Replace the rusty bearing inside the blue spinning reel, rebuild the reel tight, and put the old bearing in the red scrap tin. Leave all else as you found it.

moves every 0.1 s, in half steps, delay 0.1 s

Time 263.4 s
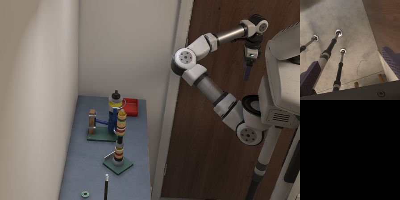C534 R629720645500600500515500599110e553691604

hold
R500496500
R500484500e500484500
R500470500e500468500
R500458500e500458500
R500448500e502454499
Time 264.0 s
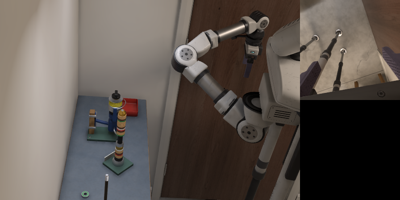C534 R629716645500600500515500599110e553688604

R500450500e502454499
R500456500e500458500
R500460500e500460500
R500460500e500460500
R500462500e500460500
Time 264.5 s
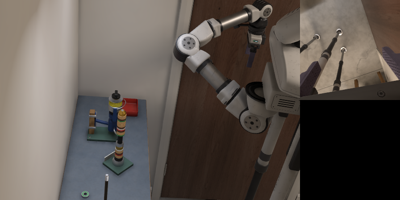C534 R629703645500600500515500599110e554676604

R500462500e500460500
R500462500e500460500
R500460500e500460500
R500466500e498464501
R500480500e496474502
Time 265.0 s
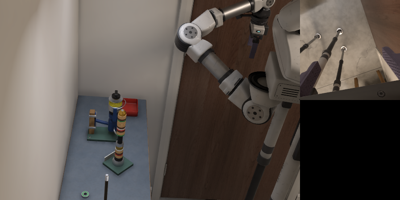C534 R629692645500600500515500599110e554665604

hold
hold
hold
hold
hold
R480500492
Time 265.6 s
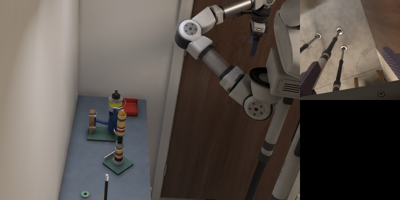C534 R629691645500600500515500599110e553662605

R456502482500498500500
R425512470500496500500e453518434
R402522463500494500500e443516401
R390528462500494500500e445516382
R389528463500494500500e456514377
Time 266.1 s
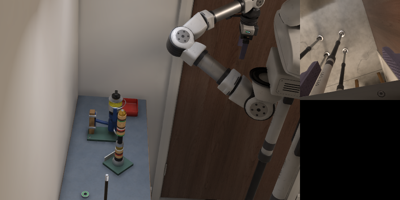C534 R614694640500600501512499599110e544666591

R387528464e469506371
R387530464498496501500e479506375
R387530464498494501500e492502382
R386530466e495514393
R385528469500496500500e505506400
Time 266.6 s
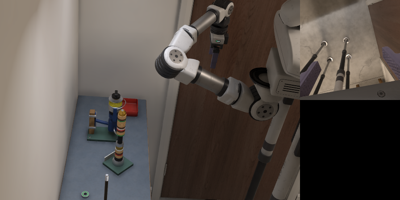C534 R584702630500600500507500600110e536668557

R385528469500494500500e506516415
R385528469e513504422
R386530471501496502500e515502435
R386528471499496503500
R386528471500496500500
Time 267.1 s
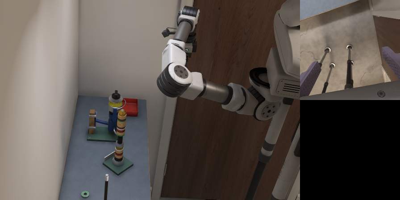C534 R553710622500600500504500600110e538671534

R384528472500496500500e508506467
R384528472499496503500e512490474
R385526474499496503500
R385528474501496502460
R384530476501496502460
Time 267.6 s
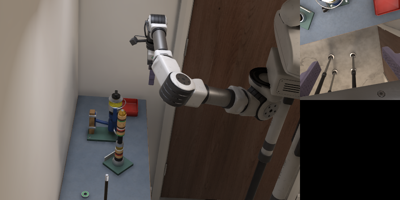C534 R522717614500600500500500600110e540674527

R387530477500496500460
R395530480
R410530484499498503460
R445528491499498503464
R479522499
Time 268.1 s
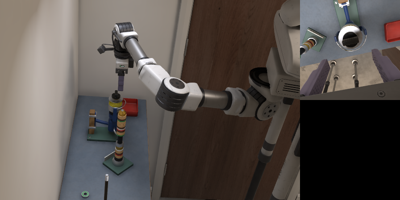C534 R493725608501600500497500600069e537681530

R497512504
R500504504
hold
hold
hold
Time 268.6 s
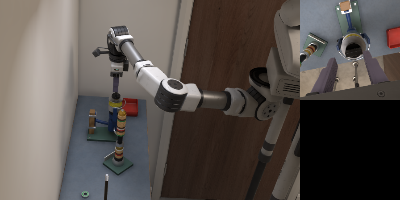C534 R490728608500600500497500600047e536682531

hold
R504518509
R509540514
R505556511
R502556504
R500536500
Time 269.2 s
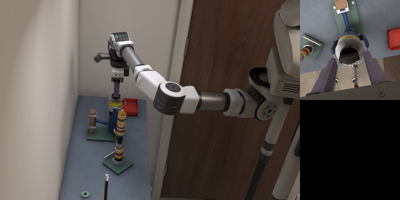C534 R491737610500600500497500600047e536686531

hold
hold
R502498499500500500460
R500500500500500500460
R500500500500500500460
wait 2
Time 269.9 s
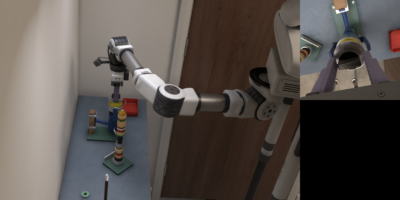C534 R491740610500600500497500600047e535688531

R501500502500500500463
hold
hold
R501500502501456502500
R501500502501412502500
R501500502501392502500
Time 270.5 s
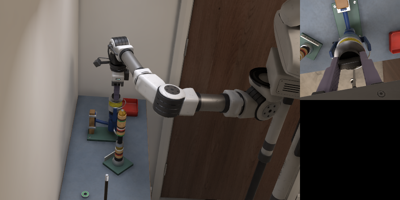C534 R491740610500600500485500599035e535687531

R501500502501390502500
R500500500501390502500
R500500500499390503500
R500500500499390503500
R500500500499392503500
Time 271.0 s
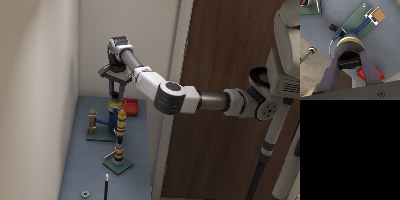C534 R491740610500600500409500541035e536685531

R500500500498392501500
R500500500498392501500
R502500499498392501500
R502500499498390501500
R502500499498390501500
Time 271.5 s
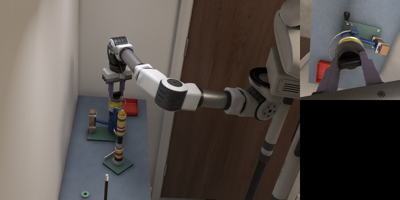C534 R491740610500600501417501445035e536681531

R502500499498392501500
R502500499498392501500
R503500501498392501500
R503500501497392499500
R503498501497392499500
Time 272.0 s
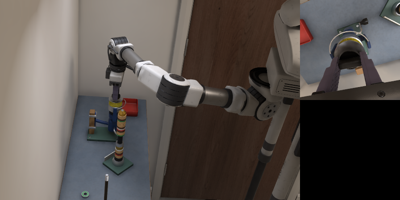C534 R491740610500600501502501400035e537677531

R503498501497392499500
R503498501497392499500
R503498501497392499500
R501498502499392498500
R501498502499390498500
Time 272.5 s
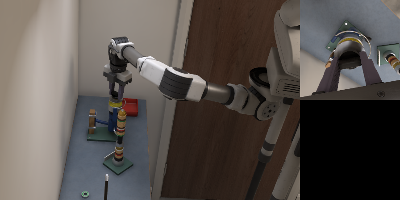C534 R491740610499600501585501448035e539671532

R501498502499398498512
R501498502499436498500
hold
hold
R500500500499500498500
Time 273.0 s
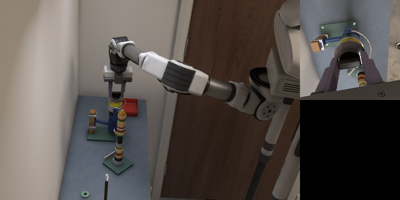C534 R491740610499600500599501514045e540666534

hold
hold
hold
R500500500500544500500e495518494
R500500500500586500500
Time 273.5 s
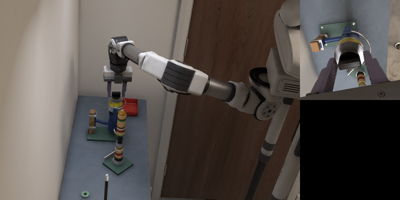C534 R491739610500600500599500511047e540666535

R500500500499604498500
R500500500500606500500
R500500500500606500500
R499500498500604500500
R500500500499604498500
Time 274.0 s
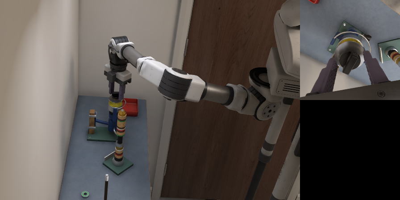C534 R491739610500600500566500425047e538672532

R500502500499606498500
R501500502502606499500
R500500500502604499500
R500500500500604500500
R500500500500606500500
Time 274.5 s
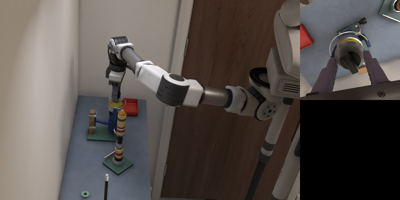C534 R491739610500600500475500403047e537677531

R500500500500606500500
R500500500500606500500
R501500502500606500500
R500502500500604500500
R500500500500604500500
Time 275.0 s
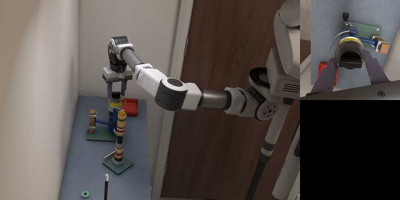C534 R491739610500600500406500467047e536681531

R500500500499606498500
R500500500499606498500
R500500500500604500500
R500500500500604500500
R500500500500606500500
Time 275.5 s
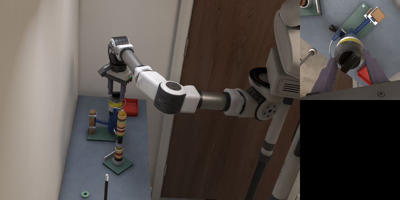C534 R491739610500600500420500559047e536684531

R501500502499606498500
R500500500499606498500
R500500500502606499500
R500500500502604499500
R500500500500604500500
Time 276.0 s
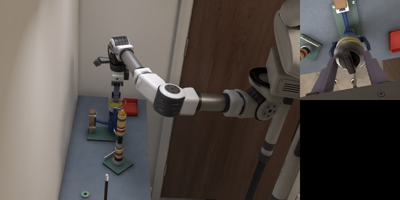C534 R491739610500600501505499600047e535687530

R500502500500598500460
R500502500500566500460
R500500500500528500460
R500498500500508500500
hold
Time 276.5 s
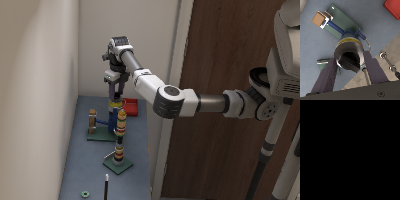C534 R491740610500600500560500580043e535689530

R501500502500500500464
hold
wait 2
R501500502500456500500
R501500502500412500500e500500500
R501500502500394500500
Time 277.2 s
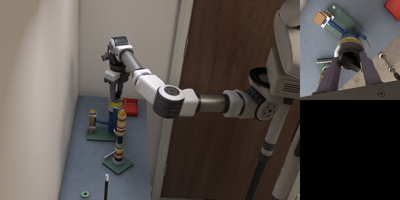C534 R491739610500600500550500586035e535688530

R501500502500392500500
R501500502498392501500
R501500502498394501500
R501500502500394500500
R501500502500392500500
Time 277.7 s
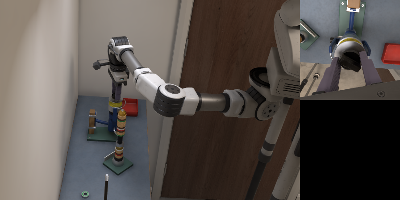C534 R491739610500600500457500590035e536687530

R501500502500392500500
R501500502500394500500
R501500502500394500500
R501500502500392500500
R501500502500392500500
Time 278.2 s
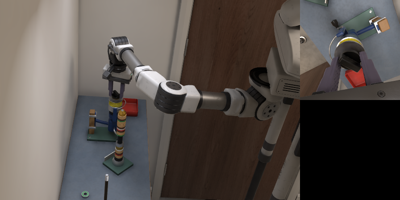C534 R491739610500600500403500524035e536684530

R501500502500394500500
R501500502500394500500
R501500502498394501500
R501500502498394501500
R501500502500394500500
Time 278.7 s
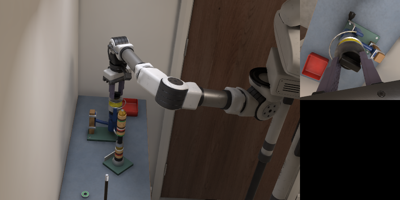C534 R491739610500600500434500425035e537680531

R501500502498394501500
R501500502498394501500
R501498502498394501500
R500498500498394501500
R500498500498394501500
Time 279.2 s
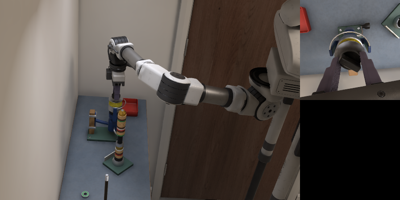C534 R491739610500600501526501403035e538675532

R500498500498394501500e503486505
R500498500498394501500
R500498500500394500500
R500498500500394500500
R500498500500402500512
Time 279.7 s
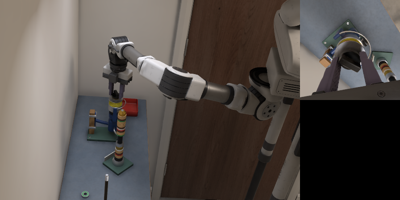C534 R491739610500600500595500467035e539670533

R500498500500438500500
R500498500500476500500
hold
hold
hold
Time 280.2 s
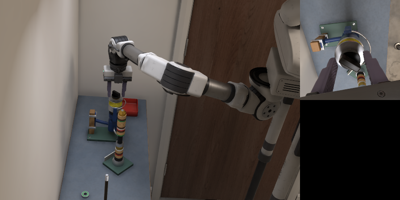C534 R491739610500600500599500515047e540667534

R500502500500544500500
R500502500500588500500
R500500500500604500500
R500500500500604500500
R500500500500606500500
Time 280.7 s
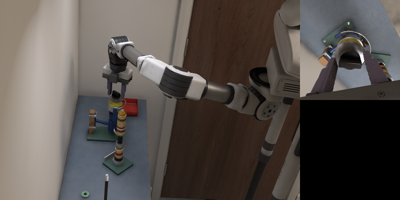C534 R491739610500600500590500456047e539670533

R500500500500606500500
R500500500500604500500
R500500500500604500500
R501500502500606500500
R500502500499606498500
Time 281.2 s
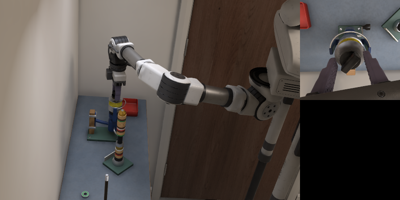C534 R491739610500600500514500401047e538675531

R500500500500606500500
R500500500500606500500
R500500500500604500500
R501500502500604500500
R500500500500606500500
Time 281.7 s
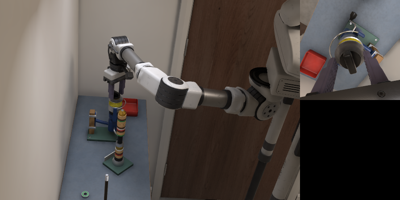C534 R491739610500600500426500433047e537680531

R500500500499606498500
R500500500500604500500
R501500502500606500500
R500500500500606500500
R500500500499604498500
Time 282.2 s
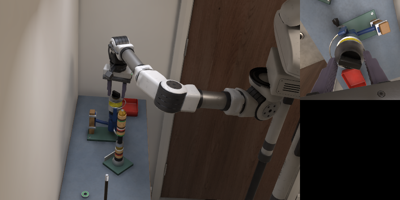C534 R491739610500600500403500525047e536683531

R500500500499604498500
R500500500500606500500
R500502500500606500500
R500502500500606500500
R500500500500606500500e496518502
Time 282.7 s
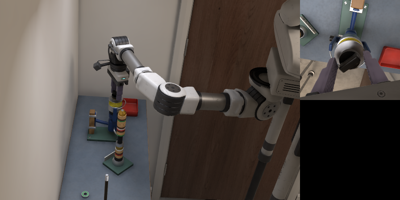C534 R491739610500600500466500594047e536686531

R500498500499604498500
R500500500499604498500
R501500502502598499460
R500500500500566500460
R500500500500528500460
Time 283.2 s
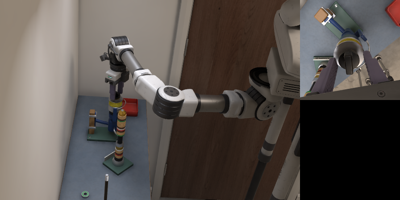C534 R491739610500600500554500584047e535689531

R500500500500508500500
R500500500500502500462
hold
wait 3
R501500502500456500500
R501500502500412500500
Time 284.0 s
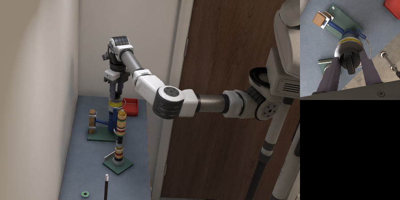C534 R491739610500600500560500580035e535689531

R501500502500394500500
R501500502500392500500
R501500502500392500500
R501500502500392500500
R501500502500392500500
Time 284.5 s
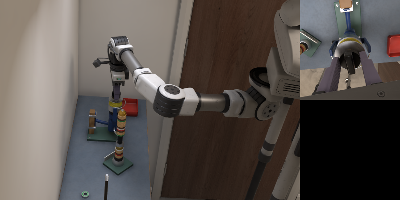C534 R491739610500600500475500597035e535687531

R501500502498394501500
R501500502498394501500
R501500502500392500500
R501500502500392500500
R501500502500392500500
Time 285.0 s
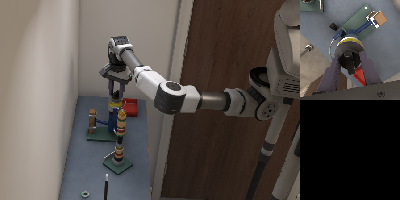C534 R491739610500600500406500533035e536684531

R501500502500394500500
R501500502500394500500
R501500502500394500500
R501500502498394501500
R501500502498394501500
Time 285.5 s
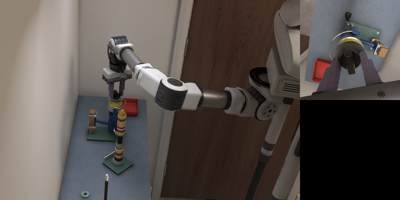C534 R491739610500600500420501440035e536681531

R501500502499392503500
R501500502499392503500e503488501
R501500502498394501500
R500500500498394501500
R500500500498394501500
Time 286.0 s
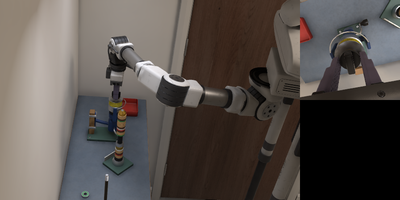C534 R491739610500600501497501400035e537677531

R500500500498394501500
R500500500500394500500
R500500500499394498500
R500500500499394498500
R500500500500394500500
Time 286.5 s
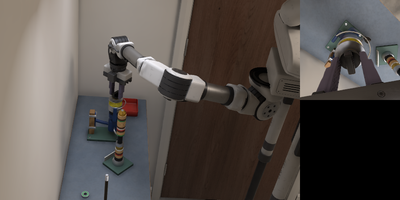C534 R491739610500600500586500450035e538672532

R500500500500402500512
R500500500500438500500
R500500500499476498500
hold
R500500500500500500500
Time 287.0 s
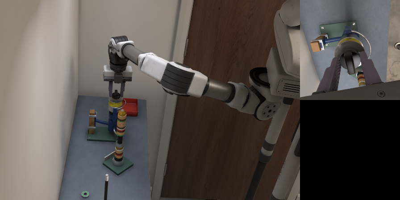C534 R491739610500600500599500515035e540667534

hold
hold
hold
R500500500500544500500
R500500500500588500500
